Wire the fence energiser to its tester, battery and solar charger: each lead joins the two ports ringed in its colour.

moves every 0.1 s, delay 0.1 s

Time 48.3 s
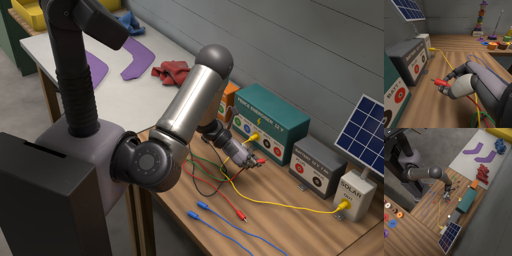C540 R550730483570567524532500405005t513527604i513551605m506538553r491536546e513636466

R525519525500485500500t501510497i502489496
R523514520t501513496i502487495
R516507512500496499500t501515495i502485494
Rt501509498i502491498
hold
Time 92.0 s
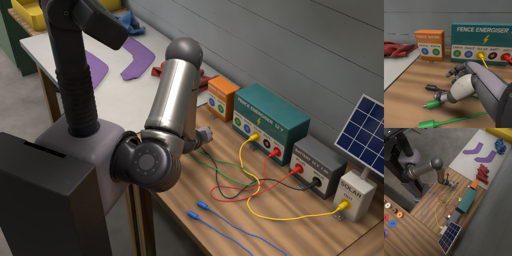C540 R504736521472567568593500538031t513510605i513569606m505536562r492534556e495635474

hold
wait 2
R503500500500495500500t500504500i500495500
R505503502500490500500
R502510509500487500500t500504500i500495500
R497517516500488500500t500504500i500494500
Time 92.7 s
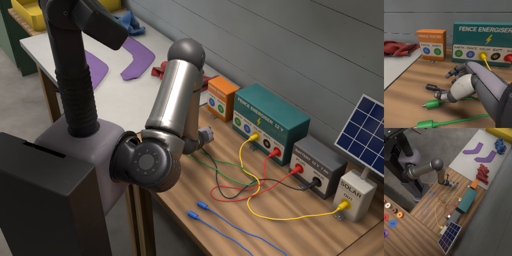C540 R504737521468567567590500543025t513513605i513565606m505536562r492534556e497636474

R492522522500491500500t500504500
R489524523500494500500t500505500i500494500
R490521518t500505500i500494500
R493517511t500505500i500494500
R496511505t500505500i500494500
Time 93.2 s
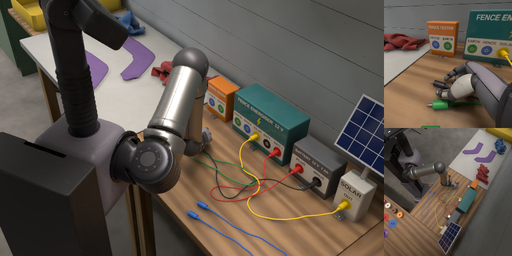C540 R501745529461567563585500552015t513519605i513557606m505536562r492534556e499644477

Rt500505500i500494500
Rt500505500i500493500
Rt499505500i500493500
Rt499506499i501492499
Rt499508498i501490497
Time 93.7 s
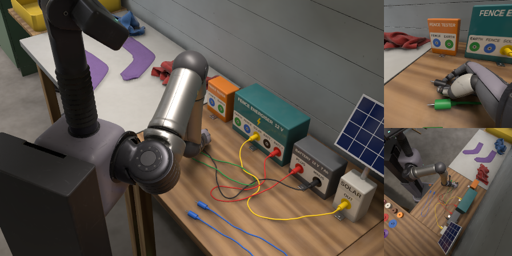C540 R501747529461567563585500552006t513524605i513550607m505536562r492534556e499647478

Rt500518494i503481492m501500498r500500498
Rt502526490i505473487m501500497
Rt502527489i505473487r500500497
R499501500m500500497
Rr500500498
Rm500500497r500500498
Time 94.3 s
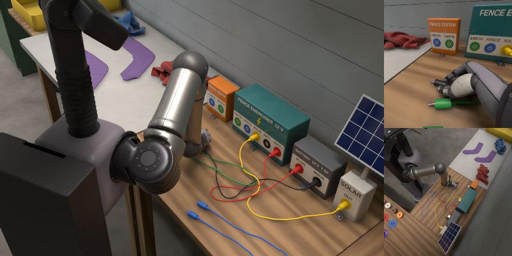C540 R501747529461567563585500552004t514526605i514548606m506536558r492534552e499647478

hold
Rm500500497r500500498
R499499500
R501492498500503500500m500500498r500500498
R503482496500507500500
R508467491501513499500t501520493i503479491m500501499r500501498e488468489
R513456486501520499500t501513496i502485495m500501499e481459484
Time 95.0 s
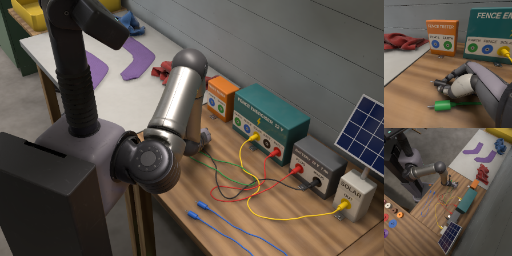C540 R502744529463567565587500549004t513526605i514548606m506536554r492534549e498645478

R519459481501526499500e479462484
R524468477500531500500r500501499e480470487
R528481474500533500500t502516495i503482493e488483492
R530490473500534500500t502519494i503480492r499501499e502492494
R530496473501534500500t503521493i503478490e507498497
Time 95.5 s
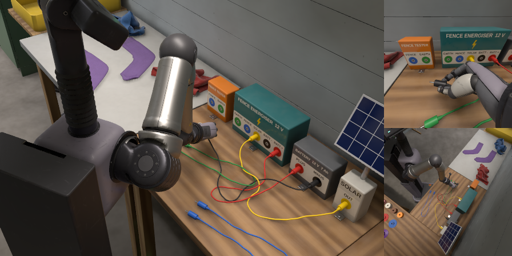C540 R511732522489567574599500515005t512526605i516548607m506537553r492536547e492632472

R531498473501535500500t502519494i499480492e507500498
R531498473500535499500t503514496i500485494
R531498473500535499500
R530498474500535499500
R531498474500535500500
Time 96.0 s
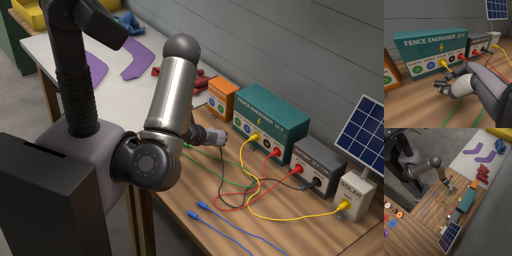C540 R525731511524566571595499469005t511525605i515548607m506537553r491536546e494632472

R531499474500535500500
R531499474500535500500
R532499475501535500500t502515496
R532501478501534500500
R534510490501529500500
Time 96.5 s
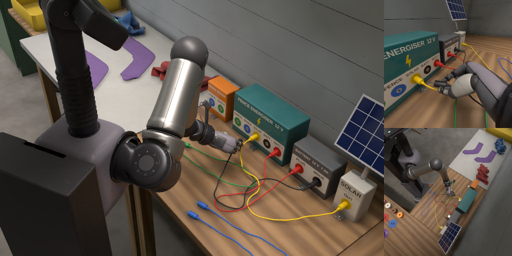C540 R538730501553566554571500429005t511525605i515548607m506537553r491536546e498633471

R534519502500523500500
R531519511500515500500
R526514513
R516507510500504499500
R508502505
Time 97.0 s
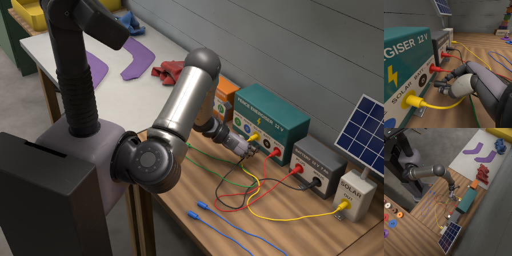C540 R551736502565566538551500414005t511525605i515548606m506537553r491536546e506642473

hold
R500499500500500500500
hold
R499499500
R499499500
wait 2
R501499502499505501500
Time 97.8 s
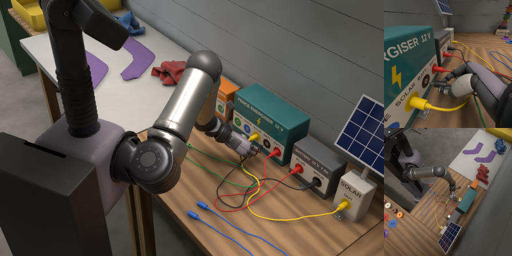C540 R552736503566565538550500413005t511525605i515548606m506537553r491536546e507644474

R503499504499510502500
R505499506499510502500
R506499506
R505499505
R504499503
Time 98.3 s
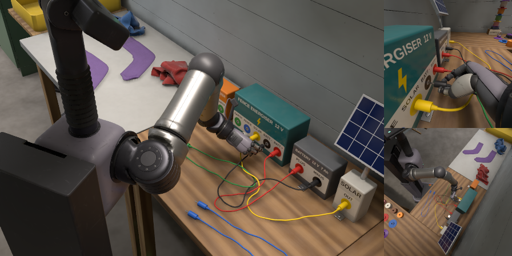C540 R554736504567567531542500409005t511525605i515548606m506537553r491536546e509646474

hold
hold
Rt504516495i501484494
Rt505519494i502482493
Rt505521493i504479491
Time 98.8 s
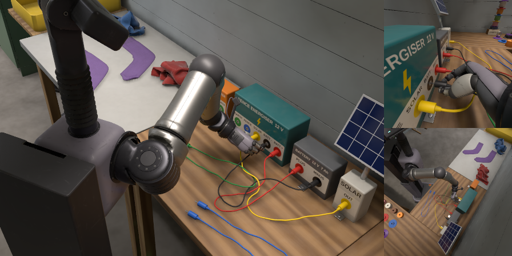C540 R555736505568567530541500409005t510525605i514548606m506537553r491536546e509647474

Rt505523492i504477490
Rt505525490i505475488
Rt505528489i505473487
Rt506527489i505473486
Rt505520493i503479491
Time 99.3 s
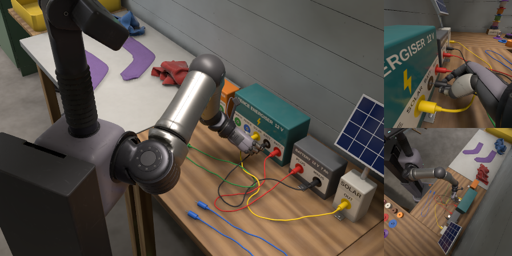C540 R555736505568567531541500409004t510526605i514548606m506537553r491536546e509647474

R500499501t506525490i504474487
R502499502500498500500t508534484i507466480
R503499504500495500500t508536482i507464478
R505499506503494501500i507464477
R508499509507496503500
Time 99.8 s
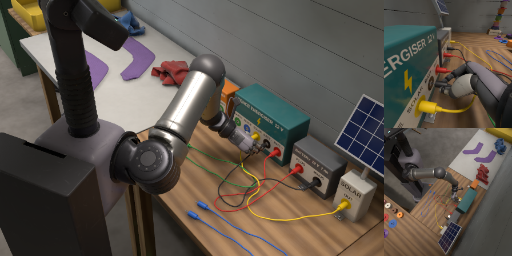C540 R555736505567567531542500409004t509527605i514548606m506537553r491536546e509647474

R512498515513505507500
R516498520518513510500
R514499518516514509500
hold
Rt515532484
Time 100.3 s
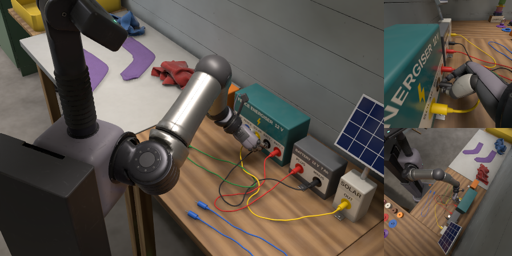C540 R559736508564567537535517408001t504530603i514549607m506537553r491536546e514646471

Rt514531485
hold
Rt514531484i508460476
R503501507500498499500t515530485
R502502503495496497500t513521491i505469484m500500502r501499502
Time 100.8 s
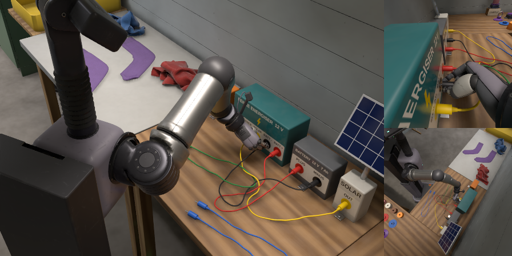C540 R559735509564567537531521407000t501533602i514551607m506537553r491536546e515646470

R500503497491494494500t512503500i502488495m500500504r501499504
R498503496491493493500t511491503i499503498m500500507r501498508
R496502495494492492500t511490502i498506498r500499507
R492502492497490491500t509492501i498507499m500500505r500499506
R487501490499488489500t507494500m500499503
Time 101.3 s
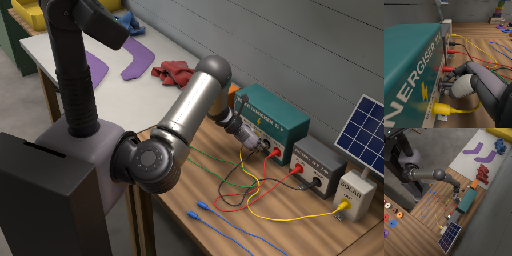C540 R559736509566566536538511408007t510526604i513553605m506537559r492534553e513646472

R484502488499485487500t503497500i500501500m499500501r500500503
R483502489499484486500t499501500m500500501
R486502490499486488500t497502500r499501501
R490501493500490491500i500499500r499501500
R494501496r500500499
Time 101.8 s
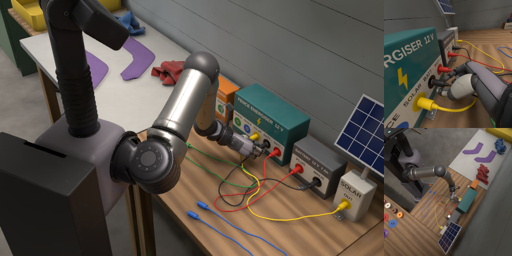C540 R555737505568557546554503416013t514521604i513557605m505537562r492533557e505646476

Rr500500498
R498500499
Rr500500499
hold
hold
Rt500504500i500496500
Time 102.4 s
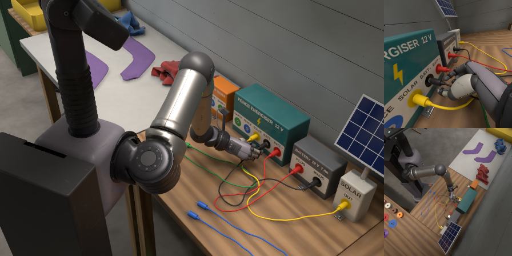C540 R553737504568553551560500420012t513522604i513556605m506537563r491534556e503647477

hold
R499499499t500504500i500496500
Rt500504500i501496500
Rt500504500i501496500
Rt500504500i501495500
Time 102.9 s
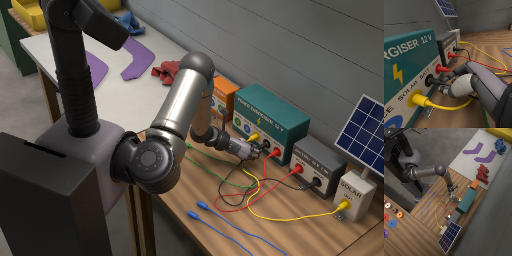C540 R553737504568553551560500420005t513527604i513551605m506537563r491534556e503647477

Rt500504500i500496500
Rt500504500i500495500
Rt500504499i500495499
Rt501515495i502485494m500500498r500500498
Rt503524489i505476488m500500497
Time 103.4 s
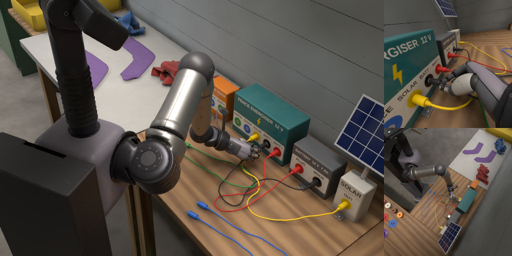C540 R553737504568553551560500420000t513531605i513547606m506537563r491534555e503647477

Rt503526488i505475487r500500497
Rm500500497
Rr500500498
R500499501m500500497r500500498
Rr500500498
R501499502500501500500
R503499505501504501500m500500498r500501498
R505499507503507502500
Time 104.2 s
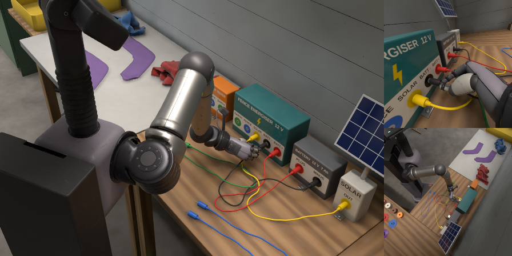C540 R553737504568553550559500419000t513532604i514546605m506537557r491534550e503647477

R506499510504509503500
R508499512505510503500m500500498r500501498
R510499514506511503500
R512499515505510502500
R514500517504508501500
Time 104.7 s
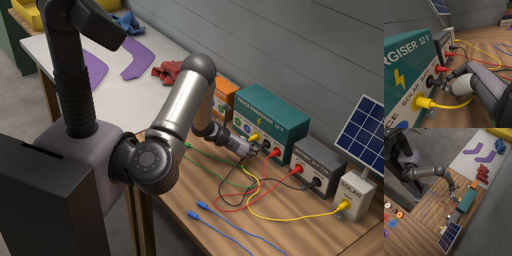C540 R553737505572554545549506413000t509533604i514546606m506537554r491536548e505648476

R515501517503504501500
hold
hold
hold
R511501513501499499500
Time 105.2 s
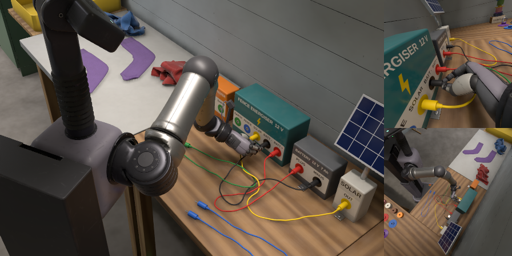C540 R554736506574554540542510410000t508536603i513549606m506537554r491536547e507649476

hold
hold
hold
R509502508500495499500t507516492i505475488
R507502504499493498500t505500499i502491496m500500503r500499503e494496501
